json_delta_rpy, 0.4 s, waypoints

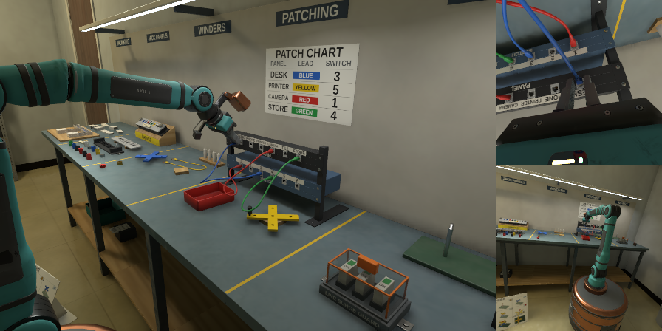R 587 -490 1020, 49 -49 -72, 70 71 0, 19. Base. Camera -508 -619 1284, 95 7 -31, 7 -100 0

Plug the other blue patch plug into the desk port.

{"arm": {"position": {"x": -13.6, "y": 12.4, "z": -10.7}, "rotation": {"roll": -4.1, "pitch": -4.3, "yaw": 0.2}}, "base": {"forward": 0.1, "left": 0.0, "turn_left": 0.0}}
